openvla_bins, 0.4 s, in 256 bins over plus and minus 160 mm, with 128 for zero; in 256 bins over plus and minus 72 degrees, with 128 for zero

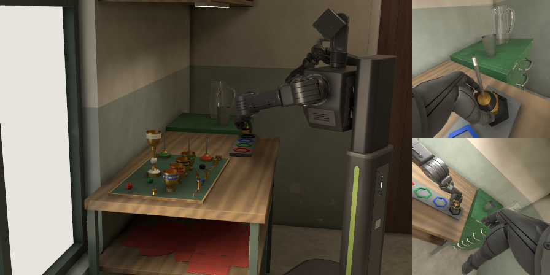R 446 -249 2643, -1 97 23, -90 -11 42, 81, tips 13 -10 103, 18 89 104, 3 90 105, -11 90 102, -24 88 86. L 199 -42 2672, 30 77 56, 76 16 -63, 31, tips 12 -9 105, 12 -68 105, 5 -38 53, -9 -36 47, -18 -35 43. Base. Camera 1394, 1 -97 -23

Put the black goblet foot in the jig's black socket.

128 128 128 128 128 128 255 128 128 128 128 128 128 128 128 128 128 128 128 128 128 128 129 128 128 128 128 128 49 128 128 128 128 128 128 128 128 128 128 128 128 128 128 128 128 128 128
